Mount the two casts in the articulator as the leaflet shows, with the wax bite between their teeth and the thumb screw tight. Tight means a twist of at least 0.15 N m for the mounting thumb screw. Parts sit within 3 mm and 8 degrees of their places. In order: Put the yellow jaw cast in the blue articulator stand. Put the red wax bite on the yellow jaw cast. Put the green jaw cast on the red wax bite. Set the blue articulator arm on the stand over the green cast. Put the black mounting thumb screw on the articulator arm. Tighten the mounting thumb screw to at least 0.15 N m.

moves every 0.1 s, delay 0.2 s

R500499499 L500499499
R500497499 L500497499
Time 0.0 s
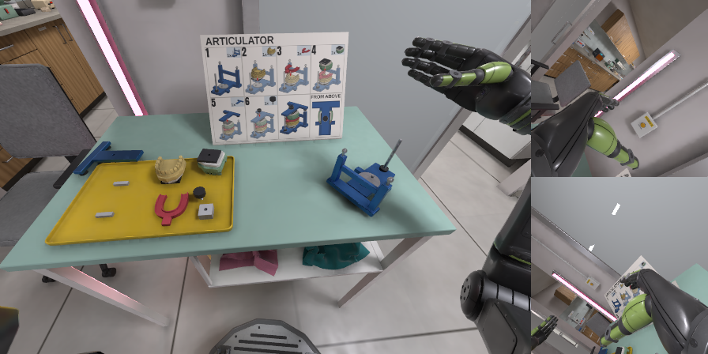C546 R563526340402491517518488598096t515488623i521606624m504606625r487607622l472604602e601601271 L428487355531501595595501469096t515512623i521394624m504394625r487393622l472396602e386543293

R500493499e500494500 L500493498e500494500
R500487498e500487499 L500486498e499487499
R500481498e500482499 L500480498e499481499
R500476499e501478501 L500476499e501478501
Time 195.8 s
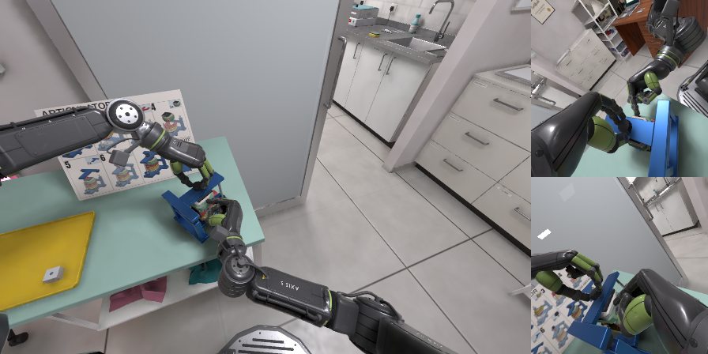C546 R460615336421520558559500581000t521544581i517549625m506544574r490540566l478539560e553623267 L453602346500600500400500506020t517470624i524434625m507437625r490458556l478458551e383549291

Ri499503501 L500503500499542501500
Re500501500 L500503500499529501500t499485495i499509498m499508497e523496518
L500502499500516501500t499494498i500503499m500503499
Ri499502501 L499501499t500501500i500499500m500499500
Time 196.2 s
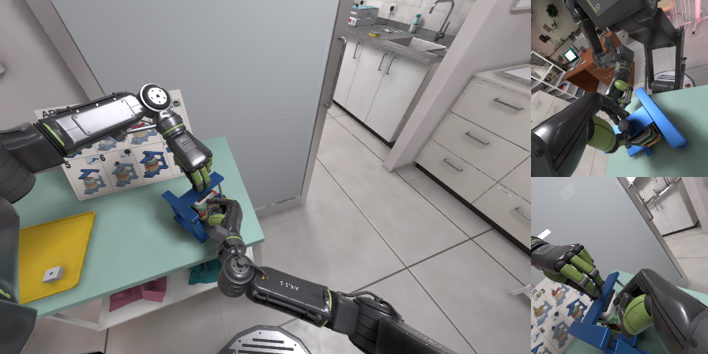C546 R460615336421520558559500581000t521544581i517549624m506544574r490540566l478539560e553623266 L453602346501600500429500570020t517470624i524434625m507437625r490458556l478458551e397551304

Ri499501501 L499500500t500503500i500497500m501497500
Ri499500500 Lt500505500i500495500m500495500
Ri500500499 L500499499500493500500t499506500i500494500m500492500r500501504l500501501
Ri499502500 L500497498500482500500t498505500m500492500l501502505
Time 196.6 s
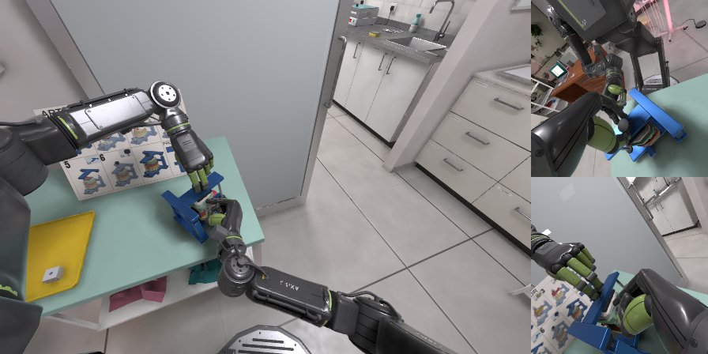C546 R460615336421520558559500581000t521544581i517548624m506544574r490540566l478539560e553623266 L453602345500600500439500579024t517472624i524431625m506435625r490458556l478458551e400549306

L500497498500467500500i499500500m500496500r500503505l500501504e475498480
Re502498504 L499498497500455500500i500502500m499500500r500501505l500501503
L499498497500448500500i500502500m500501500r500500505l500500502
Ri499504501 L501497498500447500500m500501500e468493464
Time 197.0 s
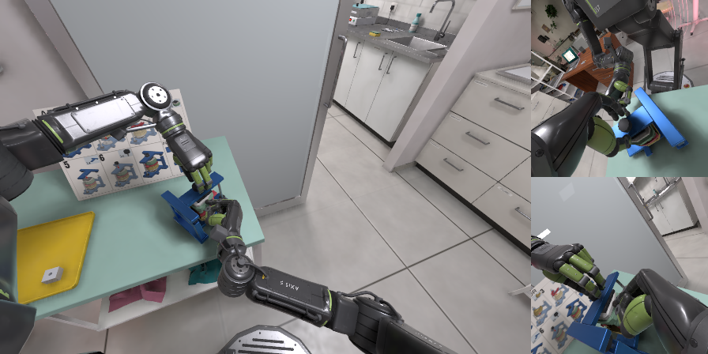C546 R460615336421520558559500581000t521544580i518545624m506544574r490540566l478539560e553623266 L453601345500600500420500560036t516478624i524426625m507427625r490459561l478460555e394549301

L502497498500451499500r500500502l501500502
L502497499501454499500e480490472
Ri499505501 L502498499501457499500l500500502
L502498499500461499500l500500502
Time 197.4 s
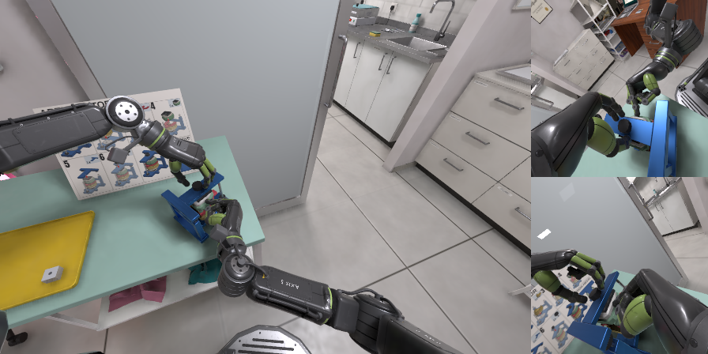C546 R460614336421520558559500581000t521544580i518546624m506544574r490540566l478539560e554622267 L453601345499600499401499489035t516478624i524428625m506428625r490459565l478460557e381546288

Ri499505501 L502499498499464499500e496490491
Ri499506501 L502499498499465500500
L501499498500465501500e499502500
Ri499506502 L501499499500463500500
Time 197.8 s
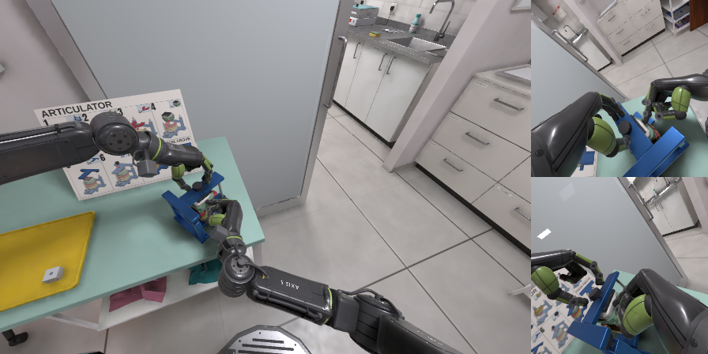C546 R460615336421520558559500581000t521544580i518546624m506544574r490540566l478539560e554622267 L453601345500600499425500434035t516478624i524428625m506428625r490460566l478461559e377542281

Ri499507502 L501499500500460500500
L501499500499455500500
Ri498506502 L501499500499451501500e524492531
L501499500499449501500
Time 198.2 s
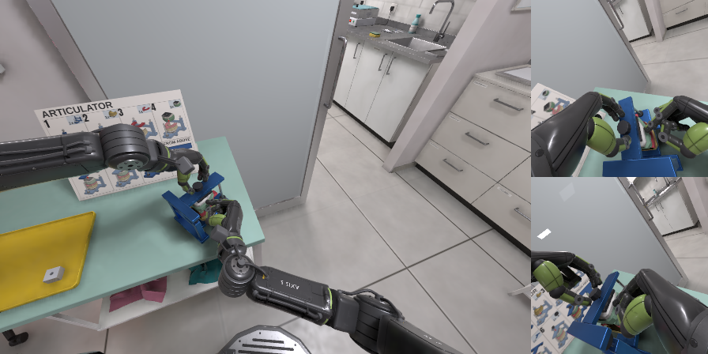C546 R460615336421520558559500581000t521544581i517547624m506544574r490540566l478539560e554623267 L453602345500600500470500405035t516478624i524428625m506428625r490460566l479461559e379543284

L501499500500447501500
L501500500499446501500e542495537
L501500500498447501500e542493532
L501500499498447501500e544482526
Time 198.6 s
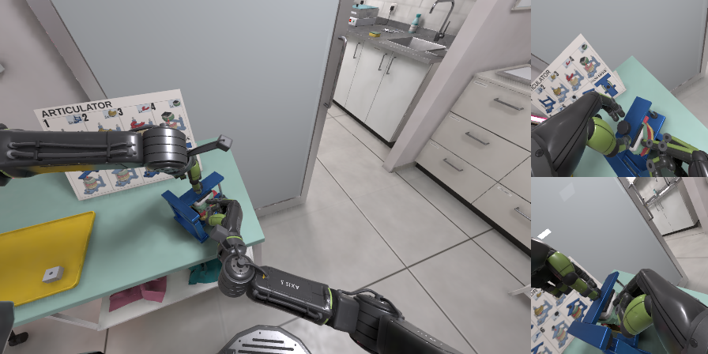C546 R460615336421520558559500581000t521544581i517548624m506544574r490540566l478539560e554623267 L453601345501600500544500410035t516478624i524428625m506428625r490460566l479461559e391541298

L501500498498452501500t499497500i500505500m500505500e540474518
L501499499499464501500e531477511
L500500499499478501500t500497501i500505500m500505500
L500501499t500497501i500505500m500505500
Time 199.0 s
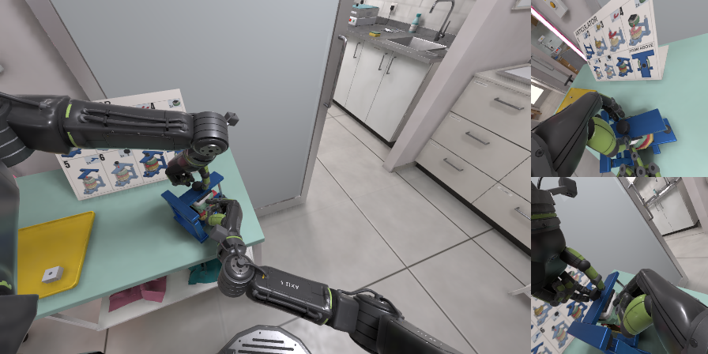C546 R460614336421520558559500581000t521544581i517548624m506544574r490540566l478539560e553622267 L453601345501600500594499466034t515478624i524429625m506429625r490460566l479461559e408533308

L500501499500498500500t500496500i500505500m500501500
Ri499505501 Lt500495500i500505500m500499500
L501500499t500494500i500499500
Ri499506501 Lt501493499i499504499m500505499
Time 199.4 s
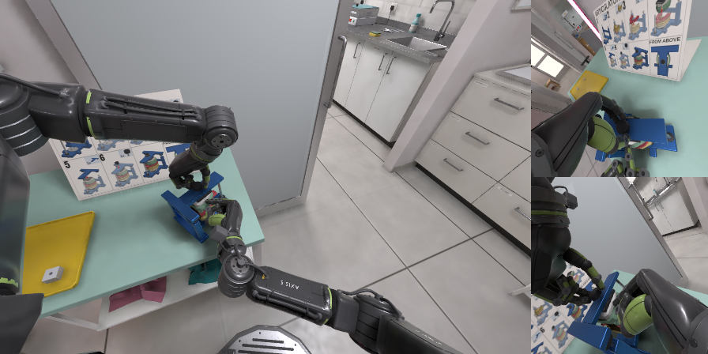C546 R460615336421520558559500581000t521544581i517548624m506544574r490540566l478539560e553622267 L453602345500600500599500485024t515474625i524435626m506434626r490460566l479461559e413531310

Ri498508502 Lt501486495i498508497m500509497r500500497l500500498
Ri499502501 L500500499500504500500t502480493i498513496m500512496l501500497
Ri499500500 L501502499500512500500t501486495i499509497m500508497r500500497
Ri500498500 L501502499500525500500t501487496r500500497l501499498e491496494
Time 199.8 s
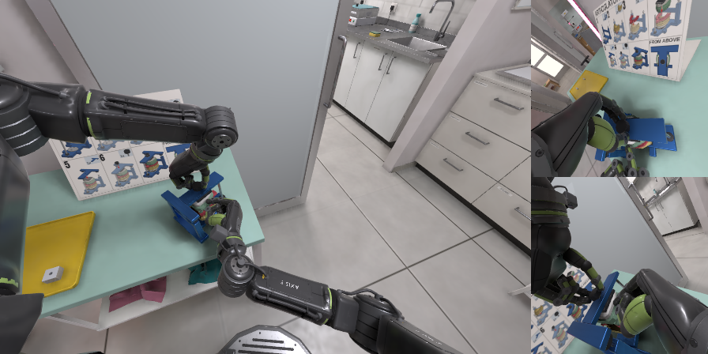C546 R460615336421520558559500581000t521544581i517549624m506544574r490540566l478539560e553622267 L453602345500600500599500485021t515471625i524436626m506434625r490460565l478461559e412531310

Ri499503501 L501501499500540500500t502484495i499509497l500500498
Ri499501501 L501501498500550500500t502482494m499508497r500500497l500500498
Ri500499500 L501501497500553499500t502479494i498510497m499509497r500500497l500500498e464499475
Ri500498499 L501501497500554499500t502480494l500499498
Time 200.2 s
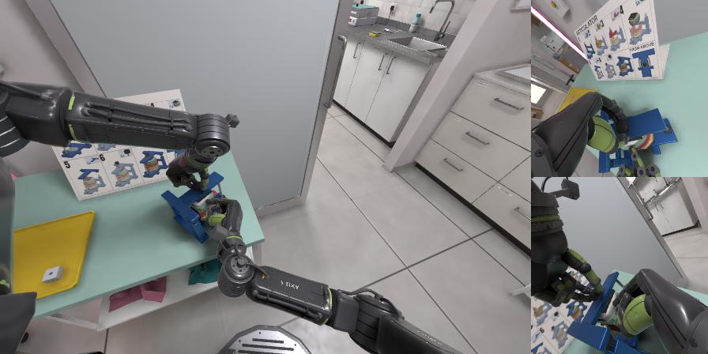C546 R460615336421520558559500581000t521544581i517547624m506544574r490540566l478539560e553622267 L453602345500600500587500451020t515471624i524437625m507435625r490460561l479460556e407530307

Ri501495498 L501500497501554499500r500499498l500499498
Ri500497498 L501500497501553499500r499499498l500499498e462511464
Ri500497499 L501500497501550499500
Ri500498499 L500500497501546499500
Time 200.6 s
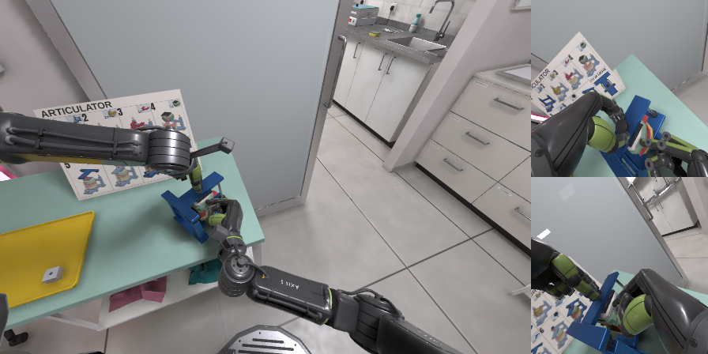C546 R460615336421520558559500581000t521544581i518545623m506544574r490540566l478539560e553622267 L453603345500600499527499404020t515471624i524436625m506435625r491460558l479459553e390531294

L500500498501541499500r500499499l500499499
L500500499501536500500e491502487
L500500499500533500500
L499500500500532499500t501481494i498511497r500498499e495510496
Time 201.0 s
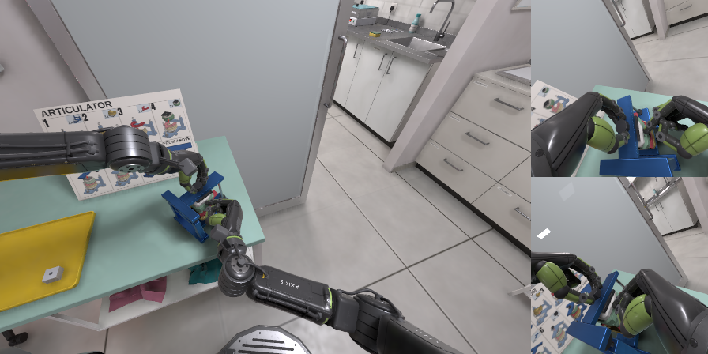C546 R460615336421520558559500581000t521544581i518542622m506544574r490540566l478539560e554622267 L453603344499600499459499409020t515471624i524436625m506435625r490459557l478458552e380535283

L499500500501532499500e495521499
Ri500499500 L498500500501532500500
L498500501500535500500e503523510
L498501501500540500500e508525517
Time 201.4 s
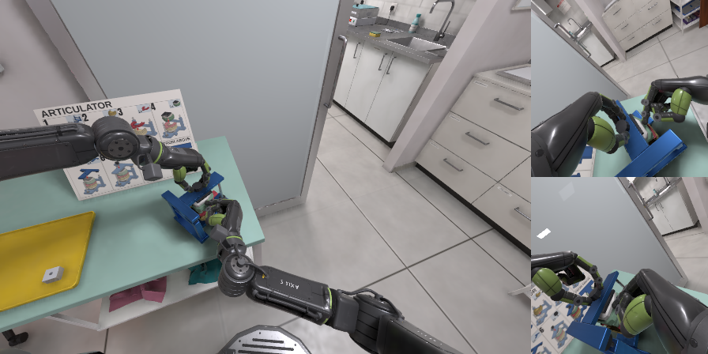C546 R460615336421520558559500581000t521544581i518542622m506544574r490540566l478539560e554622267 L453603344499600499421499439020t516471624i523436625m506436625r490457556l478458551e378539281

L498501501500544500500
L499501501500548500500t499481494i499512496
Ri500500499 L499502500500552500500
Ri500501500 L499502501500553500500e534504535
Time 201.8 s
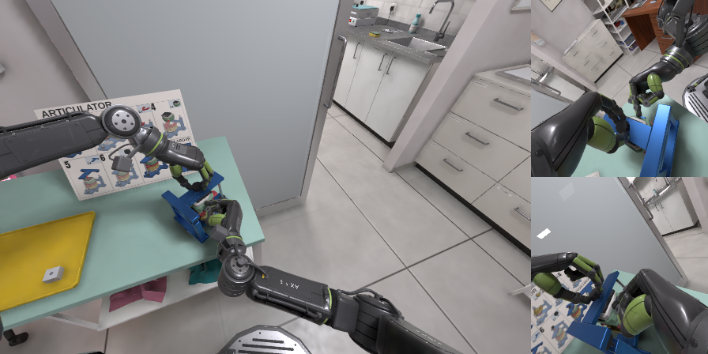C546 R460615336421520558559500581000t521544580i518541622m506544574r490540566l478539560e554623267 L453603344500600500400500493020t516470624i523436625m506435625r490457555l478458551e381547288

Ri499502500 L499502501500550501500
L499502501500538501500
Ri500501501 L499501500500524501500t499488497i499508498m500506498
Ri500501501 L499499500500511501500t500497500i500502500m500502500
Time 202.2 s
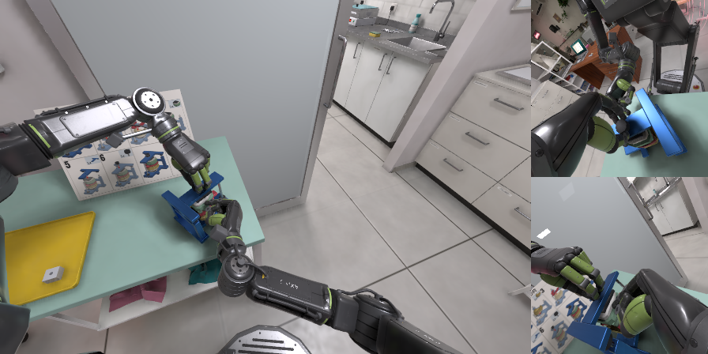C546 R460615336421520558559500581000t521544581i518542622m506544574r490540566l478539560e553622267 L452603344501600500423501564020t515470624i524436625m506435625r490457555l478458551e394549302

Ri499500500 L499497500t501502500i500498500m500499500
Ri499500500 L499497500t501503500i500496500m500497500
L500497500500498501500t500506499i500494499m500495499r500501501l500500501
L500497499500490501500t500506500i499494499m500495499r500502504l501502503
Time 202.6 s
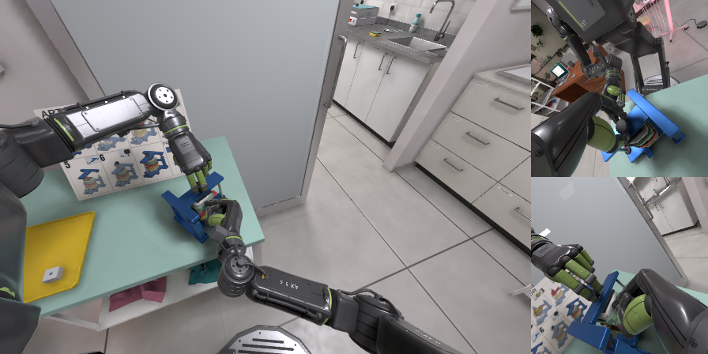C546 R460615336421520558559500581000t521544581i518541622m506544574r490540566l478539560e553622267 L452602344501600500439501579023t515471624i525434626m506433626r490457555l478458551e399550305

Ri500501500 L501497499500478501500i499496500m500496499l501503504e485497488
L501497498500463501500i499499501m500499500r500502506l500501503
L501497498500452500500r500500504l500501502e468497471
L501498499501448500500i500501500m500501500r500500504l500500502
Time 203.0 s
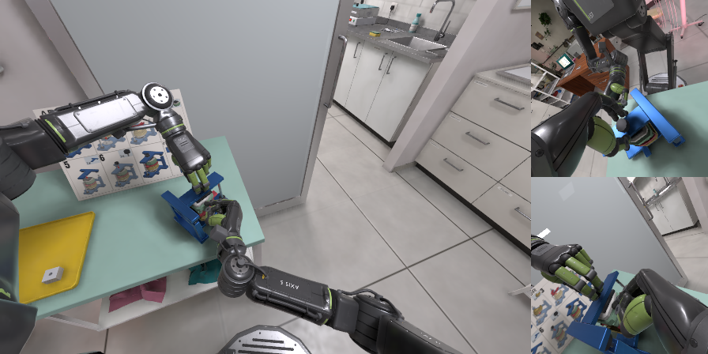C546 R460615336421520558559500581000t521544581i519541621m506544574r490540566l478539560e553622267 L452602344500600500427500568035t515477624i524428625m506427625r490459559l479460554e396549302

L502498499501448500500r500500502
L503497499501451499500r500500502l500500502e477490469
Ri500499500 L502497498501454499500r500500502
L502498498500459499500l500500502
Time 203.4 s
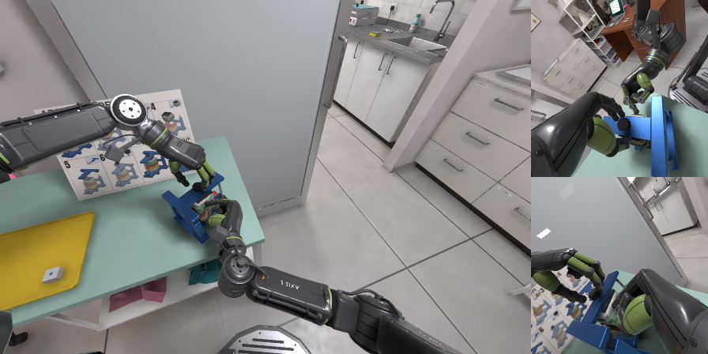C546 R460615336421521558559500581000t521544581i519541621m506544574r490540566l478539560e554623267 L452602344499600499400499501035t515478624i524428626m506427625r490459564l478460556e383548289

Ri500499500 L503498498500463499500e493489487
L502499498500465500500l501500501
L502499498500465500500
L501499499499464500500l501501501e501504503
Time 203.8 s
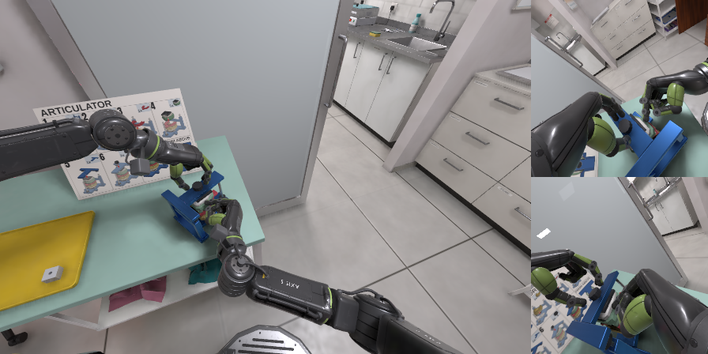C546 R460615336421520558559500581000t521544581i519541621m506544574r490540566l478539560e554622267 L453601344499600500419499441035t515478624i524428625m506427625r490459566l478460559e377542281

Ri500501500 L501498499500463500500
L501499500500458500500
L502499500500454500500
L502500500499451501500e527492534
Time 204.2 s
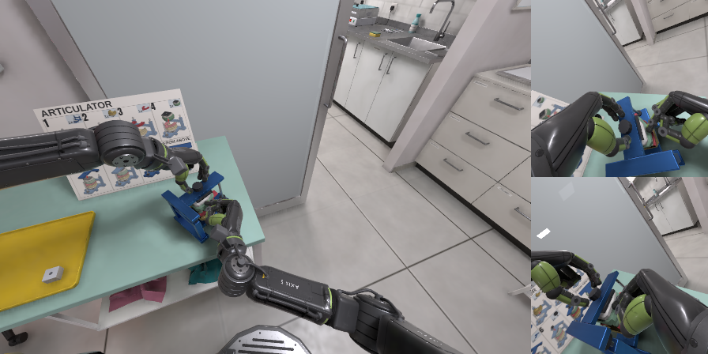C546 R460615336421520558559500581000t521544581i519540621m506544574r490540566l478539560e554622267 L453601344500600499461499408035t515478624i524428625m506427625r490459566l479461560e378542282

L501499500499448501500
L501499500499446501500e539493538
L501500499499446501500
L501500498499446502500e543492531
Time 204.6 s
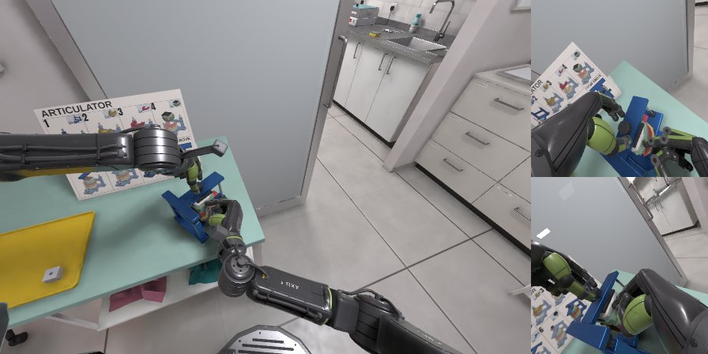C546 R460615336421521558559500581000t521544581i519541621m506544574r490540566l478539560e554622267 L453601345501600500532499405035t515478624i524428625m506427625r490459566l479461560e388540295

Ri499500500 L501500498498448502500t500498500i500503500m500502500e544478524
L501499499499456501500t500496500i500505500m500504500e539473516
Ri500499500 L501499499499469501500i500505500m500504500e527481509
L500500498499483501500t499496500i500505500m500504500
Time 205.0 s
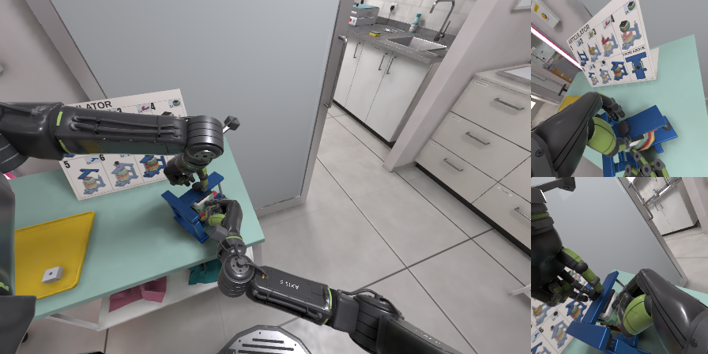C546 R460615336421520558559500581000t521544581i519541621m506544574r490540566l478539560e554622267 L453602344500600500590500456034t515478624i524429625m506428625r490459566l479461560e406535307

L500501499t499497500i500505500m500504500
L500501499500499500500t500501500i500505500m500504500
L501500499i500505500m500504500
Ri499500500 Li500501500m500504500
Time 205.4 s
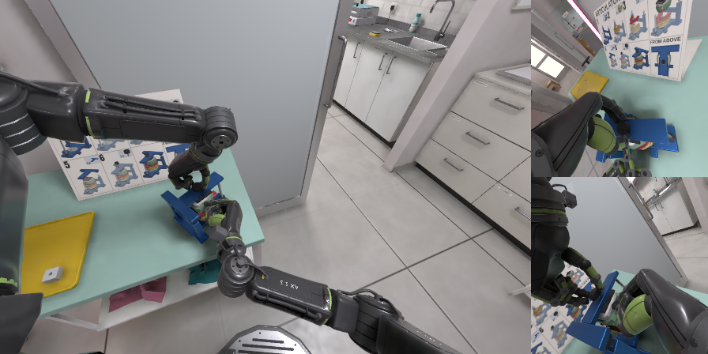C546 R460615336421520558559500581000t521544581i519540621m506544574r490540566l478539560e553622267 L452602344499600500599500484025t515474624i524436626m506433625r490459566l479461560e413531309

Ri499501500 Lm500504500
Lt500495499i499504499m500501499
Ri499502500 L501500499500507500500t501487498i499508498m500504498r500500498l500500498
L502501499500516499500t501484496i499509497m500506497r500500497
L502501499501529499500i499509497l501500497
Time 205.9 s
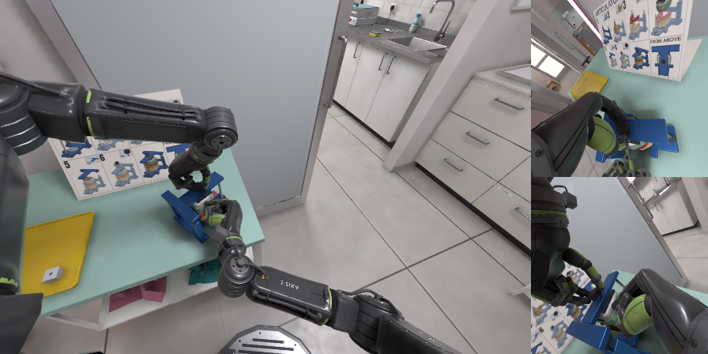C546 R460615336421520558559500581000t521544581i519540621m506544574r490540566l478539560e553623267 L452602344500600500599500485023t515476624i524438626m506437625r490459566l479461560e413531310

R501500500i499501501 L501501499501543499500t501484496i498510497m500508497r500500497e475494484
L502500498501552500500t501482495i498511497r500500497l501499497
Ri500499500 L502500498501553500500t502481494i498511496m500509496
L502500498500554499500r500500497l500500498e460505469
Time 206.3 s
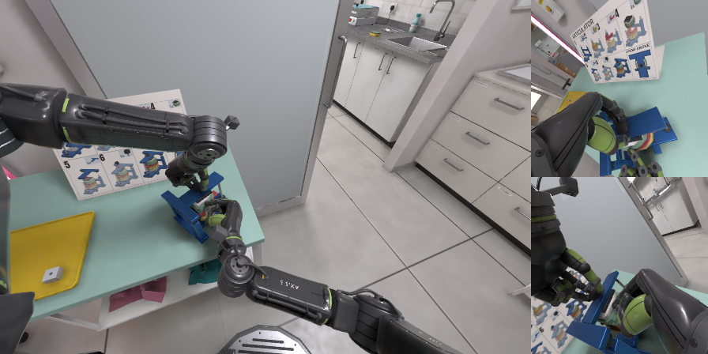C546 R460615336421520558559500581000t521544581i519541621m506544574r490540566l478539560e553622267 L453603345500600500584500446020t515473624i524439625m506437624r490459563l479461557e406529306

L502500498500554499500l500500498
L502500497501552499500i497511496m500509497r500499497l500500498
L502499497502549499500e471510468
L502499498501544499500
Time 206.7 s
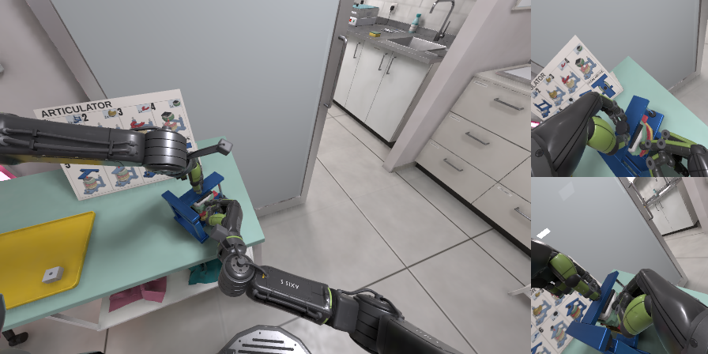C546 R460615336421521558559500581000t521544581i519539621m506544574r490540566l478539560e554622267 L453603345500600499521499402019t516473624i525439625m506438624r491460559l479461554e390531293

L502500498501539500500r499499498l500499499
Ri499502501 L501500498501535499500
L500499499501533499500
L500499499501532500500r500499499l500499499e495513497
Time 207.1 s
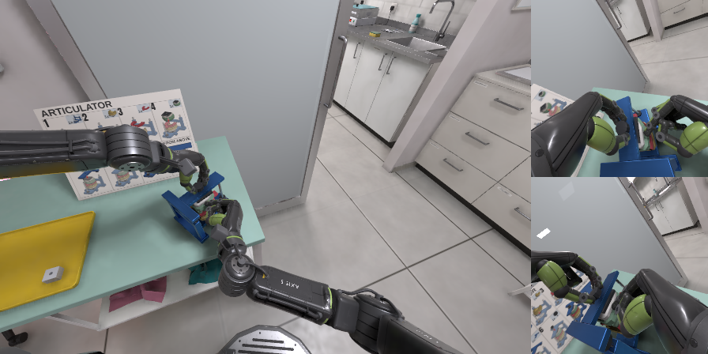C546 R460615336421521558559500581000t521544581i519539620m506544574r490540566l478539560e554622267 L454603344499600499456499410020t516473624i524439625m506437625r490458557l479460552e381534283

L499500500501532500500e496521501
Ri499503501 L499500500501532500500e499523505
L499500499501536500500e504524511
L499500499500541500500t499481495m499508497
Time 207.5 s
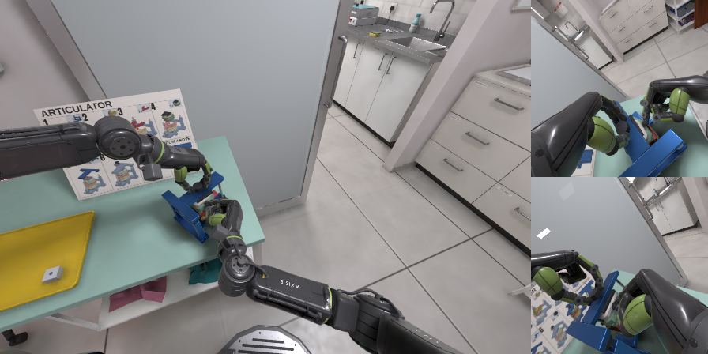C546 R460615336421521558559500581000t521544581i519539621m506544574r490540566l478539560e554622267 L454603344500600499419499442020t516473624i524439625m506438625r490457556l478459551e378539282

L499500499500546500500
L499501499501551500500
Ri499501501 L499501499501553501500
L499501499500554501500
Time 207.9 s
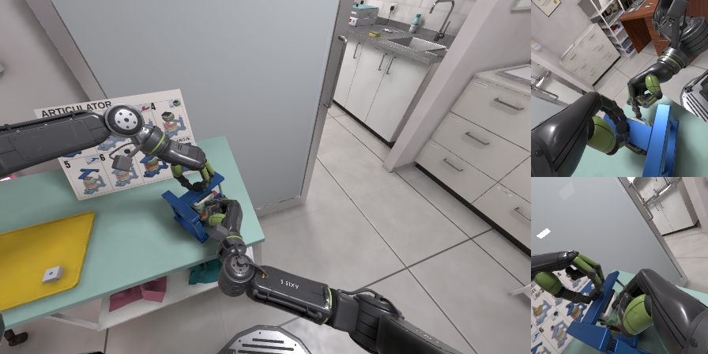C546 R460615336421520558559500581000t521544581i519541621m506544574r490540566l478539560e554622267 L454603344500600500400500498019t516472624i524439625m506437625r490457556l478459551e382547289

L500501499500547501500e533503530
L500501499500534501500
L500500499500520501500t500491497i499506498m500504498
L500497499t500499500i500500501m500501500
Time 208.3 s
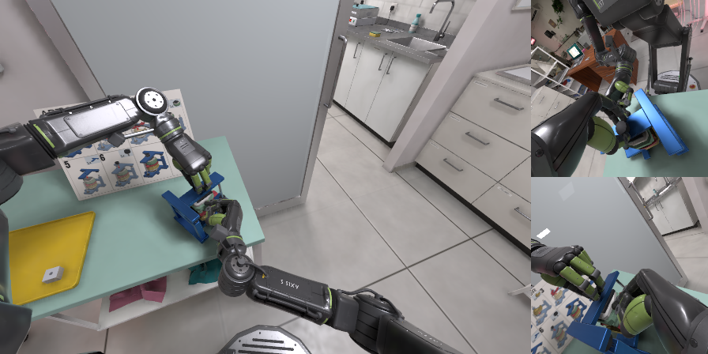C546 R460615336421520558559500581000t521544581i519540621m506544574r490540566l478539560e554622267 L453603343501600500426501567019t515473624i524439625m505437625r490457556l478459551e395550302

Ri499503501 L500496499t500502500i500498500m500498500
L500496499t500504500i500496500m500496500
L500496499500496501500t500506500i500490499m500492500r500501502l500501501
Ri499503501 L501497499500487501500m501493500r500502506l500502505e493497495
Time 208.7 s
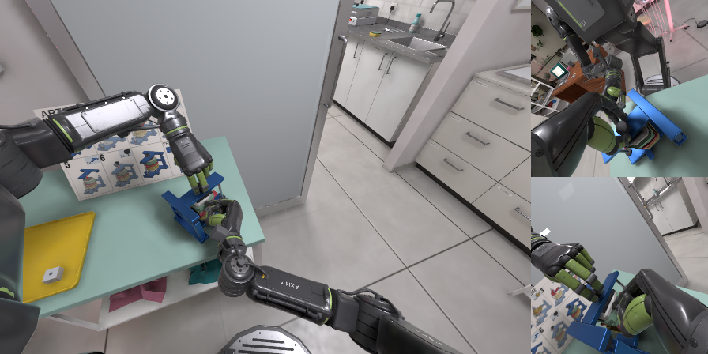C546 R460615336421520558559500581000t521544580i519540621m506544574r490540566l478539560e554622267 L453602343501600500439501579023t515474624i524437626m505436625r490457556l478459551e399550304

L500498500500474501500t500501500i500495500r500502506
L500498500500459500500m501499500r500502504
L500498500500450500500r500500504l501500502e467495468
Ri499502501 L500498499500447500500
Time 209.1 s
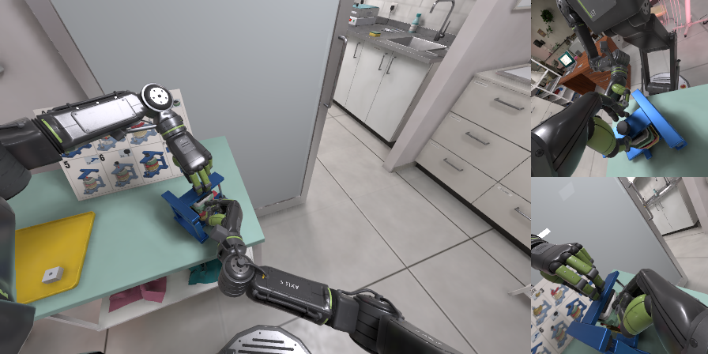C546 R460615336421520557559500581000t521544581i519541621m506544574r490540566l478539560e553622267 L453602344500600500424500565036t515479624i524428625m506428625r490459561l478461555e395549301

L501497499500449499500r500499503l501500502
Ri499501501 L502497499501452499500r500500502l500500502e479491471
L502498499501456500500
Ri499500500 L503498499500460499500l500500502
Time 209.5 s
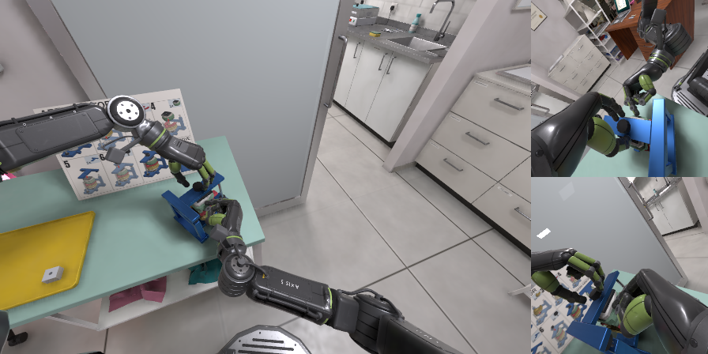C546 R460615336421520558559500581000t521544581i518541621m506544574r490540566l478539560e554622267 L453601344500600499400500495035t515478624i524428626m506428625r490459565l479461557e382547288

L502499498500463499500
Ri499501500 L502499498500465500500e498490494
L502499498499465500500e501495500
Ri499502501 L502498499499464500500
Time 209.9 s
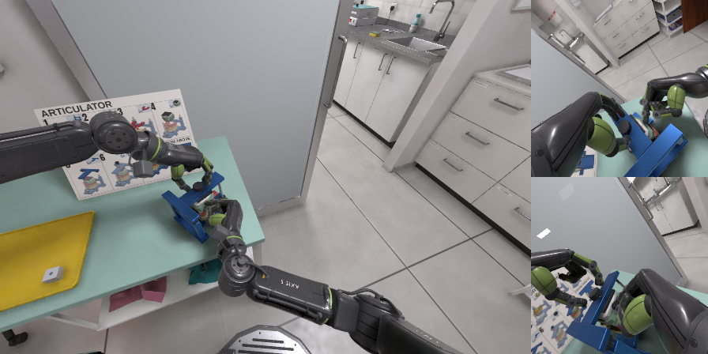C546 R460615336421520558559500581000t521544581i519540621m506544574r490540566l478539560e554622267 L453601344500600500421500438035t515478624i524428626m506428625r490460566l479461559e377543281

L501499499500461500500
L501499500500457500500
L501499500499453500500
L501499500499450501500
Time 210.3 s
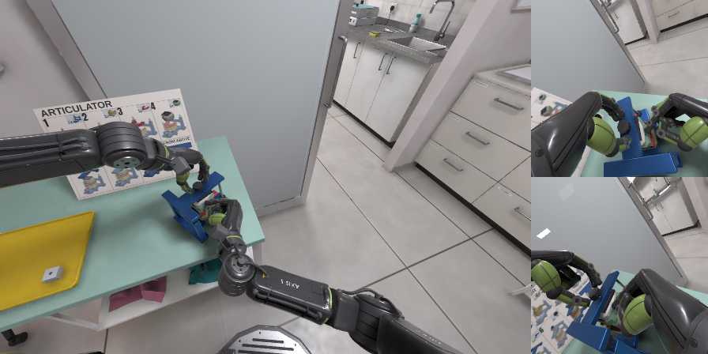C546 R460615336421520558559500581000t521544581i519540621m506544574r490540566l478539560e554622267 L453601344500600499465500406035t515478624i524428626m506428625r490460566l479461560e378541282

L501500500499448501500
L501500500499446501500e540495538
Ri499502501 L501500499499446501500
L501500498498446502500e543488529
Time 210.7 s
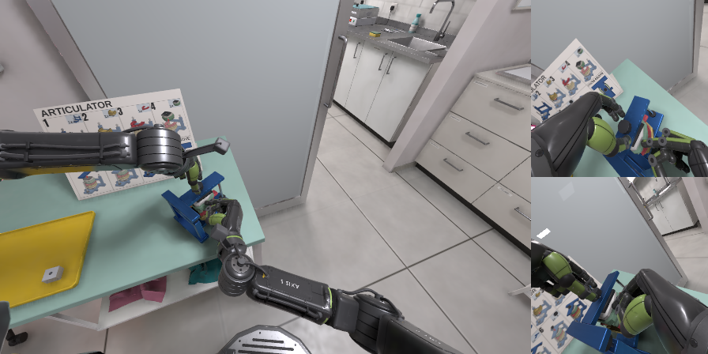C546 R460615336421520558559500581000t521544581i519540621m506544574r490540566l478539560e554622267 L453601344501600500537499407035t515478624i524428626m506428625r490460566l479461560e390540296

Ri499503501 L501500498498449501500t500496500i500506500m500505500e544476522
L501499499499460501500e534478514
L501500499499473501500i500506500m500505500e523485508
Ri499503501 L500501498499486501500t499497501i500507500m500505500
